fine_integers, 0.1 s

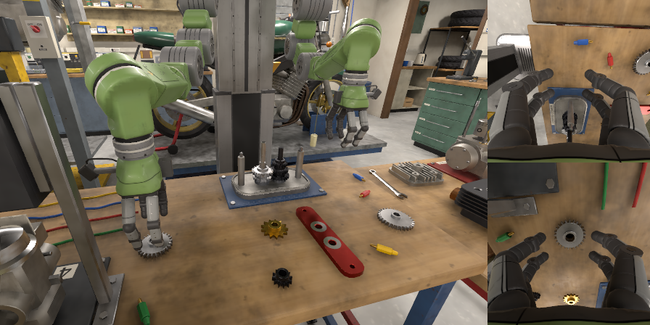R 616 -367 57, 0 0 -100, -100 5 0, 69, tips 18 -42 146, 18 42 146, -18 42 146, -18 -43 146. L 442 153 126, -1 0 -100, 100 1 -1, 47, tips 18 32 147, 18 -32 147, -18 -32 147, -18 32 147. Base. Camera 1011 -288 363, -87 22 -43, 25 97 0
61604,-36706,5658,21659,-22750,-56,6885,1799,-4240,14628,1842,4245,14649,-1842,4213,14616,-1842,-4334,14635,44235,15284,12565,-22147,-22270,102,4741,1838,3172,14682,1842,-3169,14675,-1842,-3187,14671,-1842,3153,14703,0,0,0

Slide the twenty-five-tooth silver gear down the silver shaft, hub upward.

61613,-36720,5614,21662,-22750,-44,6918,1801,-4254,14628,1842,4276,14650,-1842,4244,14618,-1842,-4303,14637,44078,18666,12010,-22244,-22149,102,4710,1838,3134,14675,1842,-3223,14665,-1842,-3240,14677,-1842,3217,14732,12,-6,0
